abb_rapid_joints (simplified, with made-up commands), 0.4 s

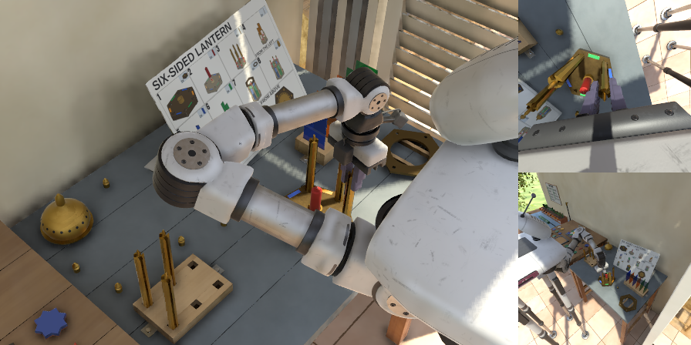R joints -25 106 82 136 73 84 -5, 468 -234 163, 0 0 -100, -96 28 0, 18. Torso joints 628. Base. Camera 74 600 1123, 41 -56 -72, -80 -60 1
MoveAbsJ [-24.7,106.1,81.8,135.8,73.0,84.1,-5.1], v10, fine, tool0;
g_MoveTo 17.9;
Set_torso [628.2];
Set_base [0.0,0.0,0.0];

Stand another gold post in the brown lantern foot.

MoveAbsJ [-24.7,106.1,82.0,135.9,73.2,84.0,-5.1], v10, fine, tool0;
g_MoveTo 35.9;
